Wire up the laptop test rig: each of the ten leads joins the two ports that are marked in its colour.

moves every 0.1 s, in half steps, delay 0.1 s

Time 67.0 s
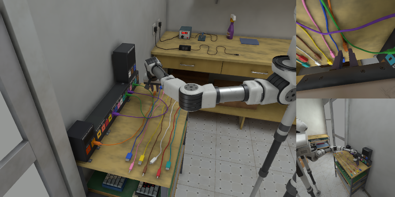C534 R506678532509592538402501520019e537619426

hold
hold
R500502500500500500481
hold
hold
hold
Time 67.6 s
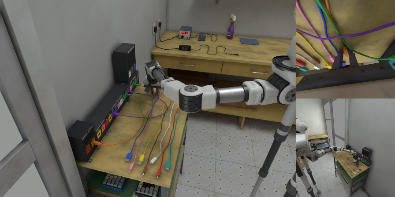C534 R507680532509592538402501520012e537620426

hold
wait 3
R498486498
R499464494
R504436484500498500500
R509420469500494500500e502456462
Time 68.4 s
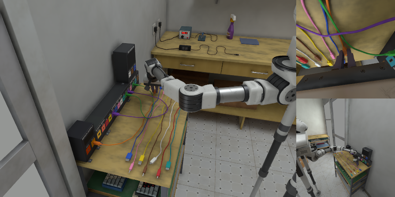C534 R507673530508592538402501520011e537617424

R518422440500484500500e512448425
R525436410502474500500e523452392
R534460389502466500500
R536480381502462500500
R539496377502458498500e559480373
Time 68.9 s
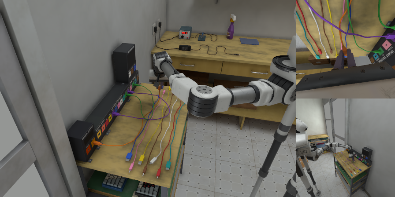C534 R514659506497591540400499495011e545606397

R537500375502456500500e571478377
R531500375502452500500e580480384
R525500374502450500500e590480391
R515502371502450500500e597486399
R501502369502450500500e600488412
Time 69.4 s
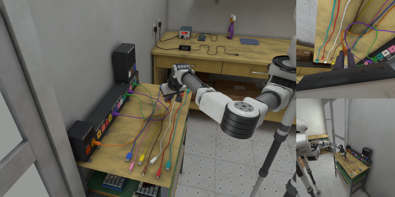C534 R522659473479590537412499452011e567601367

R477500373502450500500e590492431
R454500381502450502500e571496453
R424500400502450502500e537500478
R398500421502452502500
R381500447502456502500e465498523
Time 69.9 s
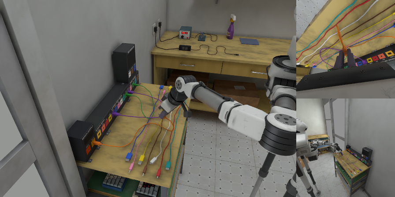C534 R510659446464589527439500421011e582600356

R373500467502460502500e444498538
R370500476502464502500e435500548
R369504480502470502500e432506553
R371512485500478502500
R376526491500488502500
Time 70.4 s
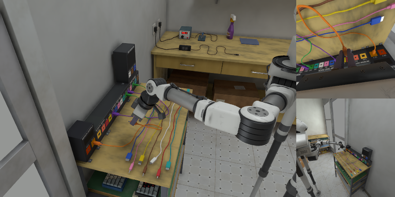C534 R473660437456589514469500405011e566602368

R397544503500494502500
R422554514e452538551
R444540516e463520544
R458520516
R477504512
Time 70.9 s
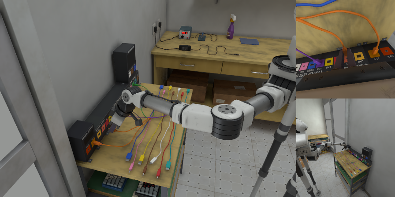C534 R453670439455588513472500404011e554610381

R491500505
hold
hold
hold
hold
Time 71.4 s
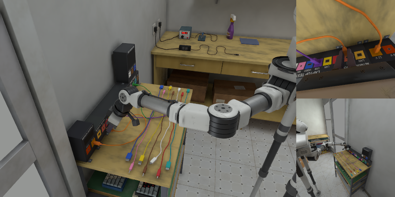C534 R452670439455588513472500404011e553610382

hold
R498500502
R496500504
R492500503
R492500503
R492500503
R492500503
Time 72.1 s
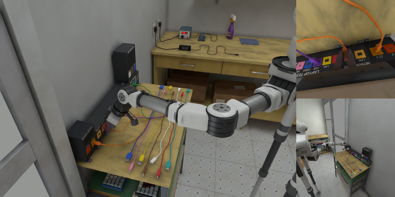C534 R450670440455588513472500404011e552611383

R490500503
R490500503
R490500503
hold
hold
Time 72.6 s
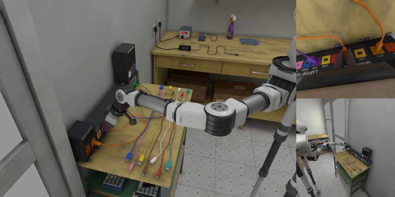C534 R449670440456589513472500404011e551611385

R490500503
R483500504502500504500
R481500506501500506500
R477498506503500508500
hold
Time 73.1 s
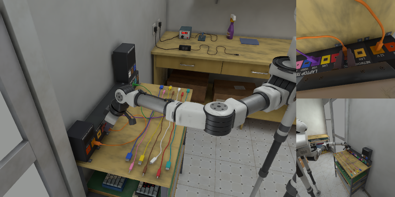C534 R448670441455588513472500404011e551612386

R485500505501500506500
R492500503500500504500
R500502500500500502500
R502502500
hold
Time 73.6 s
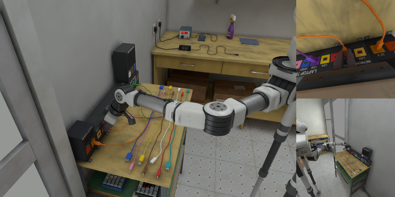C534 R448670441455588513472500404011e551611385

hold
R500502500500500500510
R500502500500500498507
hold
hold
hold
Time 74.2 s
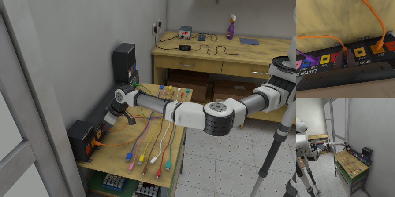C534 R448670441455589513472500404021e551612385

R500498500
R502490500
R506476499e507480493
R517462510500504502513
R531452531500508500500
